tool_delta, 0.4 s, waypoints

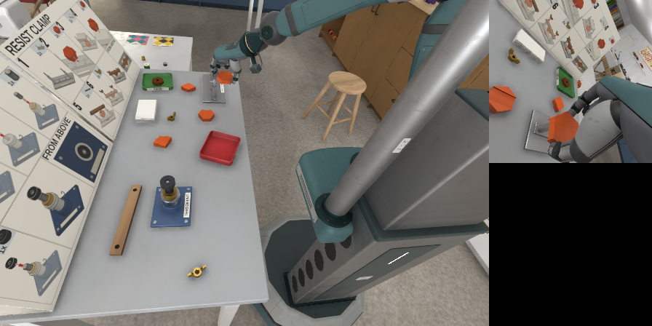R -18 416 725, -4 96 29, -95 -12 29, 29, tips 16 15 124, 15 73 125, 6 45 63. Base. Camera 539, 9 75 65, 99 -11 0

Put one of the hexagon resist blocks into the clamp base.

R435561541513502507485t499511498i501489498m500500501 B500500500
